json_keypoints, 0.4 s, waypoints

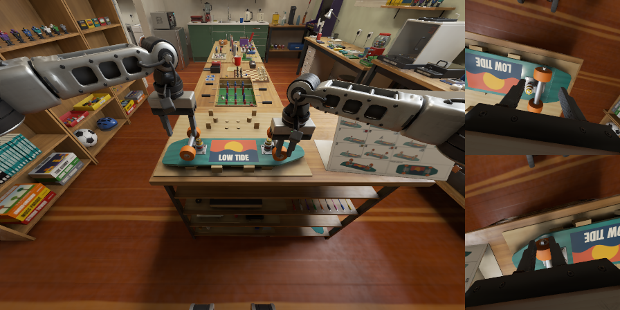R 491 -171 114, 1 -1 -100, 1 100 -1, 25. L 517 158 179, 0 0 -100, 1 100 0, 66. Base. Head 0 45. Camera 121 0 473, 71 0 -71, 0 -100 0
{"right": {"points": [490.1, -169.7, 233.9, 490.5, -193.2, 114.1, 491.2, -148.1, 113.7]}, "left": {"points": [516.8, 157.7, 299.2, 517.9, 201.1, 179.3, 516.8, 115.0, 179.1]}, "base": [0.0, 0.0, 0.000], "head": [-0.002, 0.786]}

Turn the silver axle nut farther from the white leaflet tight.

{"right": {"points": [490.8, -156.7, 213.5, 490.2, -188.4, 96.0, 490.8, -148.5, 92.1]}, "left": {"points": [516.9, 157.8, 299.2, 518.0, 201.2, 179.3, 516.9, 115.1, 179.1]}, "head": [-0.004, 0.784]}
